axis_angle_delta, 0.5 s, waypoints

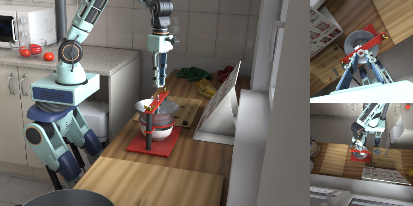R 477 -128 261, 1 -1 -100, -34 -94 0, 27. Base. Camera 794 -1444 663, -23 91 -34, 97 26 3

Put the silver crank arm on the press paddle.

position: -0.7 0.4 -3.4; gripper: 2.1
base: 0.0 0.0 0.0
